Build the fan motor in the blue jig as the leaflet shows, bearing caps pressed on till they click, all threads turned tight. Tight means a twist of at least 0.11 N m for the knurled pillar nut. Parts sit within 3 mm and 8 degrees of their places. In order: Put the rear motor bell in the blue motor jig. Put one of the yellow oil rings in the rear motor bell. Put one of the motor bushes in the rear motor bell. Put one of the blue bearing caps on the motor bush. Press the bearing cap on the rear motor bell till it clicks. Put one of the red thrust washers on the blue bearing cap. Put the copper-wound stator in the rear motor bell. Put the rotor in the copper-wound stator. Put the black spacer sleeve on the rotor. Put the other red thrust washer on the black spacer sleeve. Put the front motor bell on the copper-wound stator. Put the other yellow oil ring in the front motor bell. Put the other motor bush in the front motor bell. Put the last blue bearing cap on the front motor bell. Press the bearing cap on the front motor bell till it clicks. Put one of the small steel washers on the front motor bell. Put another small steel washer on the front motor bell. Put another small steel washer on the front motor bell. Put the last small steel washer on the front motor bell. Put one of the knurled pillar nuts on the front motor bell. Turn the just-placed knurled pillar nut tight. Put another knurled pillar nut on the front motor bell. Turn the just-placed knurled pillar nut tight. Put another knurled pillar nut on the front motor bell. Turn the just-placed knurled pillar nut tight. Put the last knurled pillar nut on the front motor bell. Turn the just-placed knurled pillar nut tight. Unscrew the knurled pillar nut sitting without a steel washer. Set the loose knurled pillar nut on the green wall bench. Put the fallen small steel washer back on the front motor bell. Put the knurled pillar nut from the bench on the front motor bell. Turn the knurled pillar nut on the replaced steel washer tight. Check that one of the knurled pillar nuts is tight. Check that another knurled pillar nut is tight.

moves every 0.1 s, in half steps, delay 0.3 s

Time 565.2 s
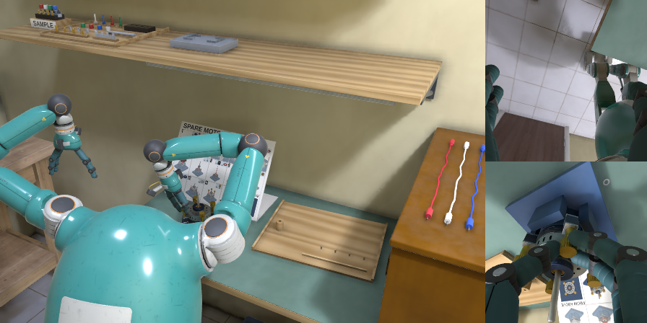C528 R453714566529595510439510579007t500487646i512510645m488512646e510655562 L362685577500600500598500479126t500575645i512426647m488426647e305662544

Rt500501500i500499500m500499500
R499500499507518502500t500499500i500501500m500501500e498474489
R499500499519562507500t500498500i500502500m500503500e497460481
R499500499531598510500t500497499i500504500m500504500
R499500501535612512500t500493499i500507500m500506499e494468484
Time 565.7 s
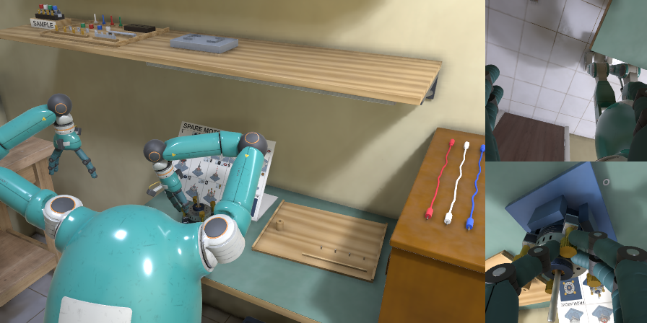C528 R453714566529595510440510580009t500486646i512511645m488513646e510652561 L362685577500600500598500479126t500575645i512426647m488426647e305662544

R499500501536614514500t500493500i500511501m500507500
R499500501536612514500t500495500i500507501m500505500
R499500501533608513500m500502501
R499500501533610513500
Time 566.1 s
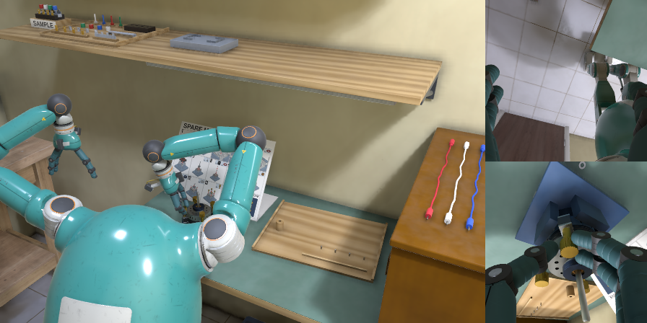C528 R452714566529595510508487599020t500481646i512516645m488518646e508645557 L362685577500600500598500479126t500575645i512426647m488426647e305662544

R499500501535612512500
R499500501536614514500e487468479
R500500503536614514500
R501498501535614512500
